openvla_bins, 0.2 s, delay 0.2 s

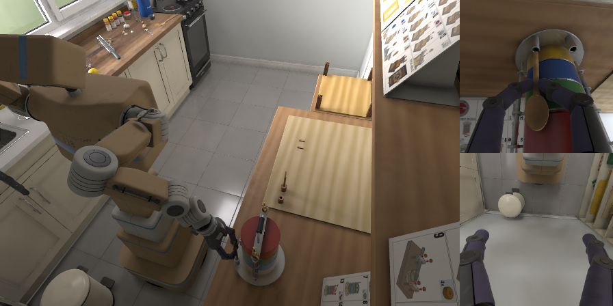R -644 93 739, 7 67 74, 95 19 -26, 126, tips 0 -74 146, 0 74 147. L 15 312 835, 51 65 57, 23 -74 64, 3, tips 0 10 146, 0 -10 146. Base. Camera 957, -7 -67 -74

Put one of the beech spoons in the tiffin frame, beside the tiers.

128 128 128 128 128 128 255 128 128 128 128 128 128 129 128 128 128 128 128 0 128 128 128 128 128 128 128 128 128
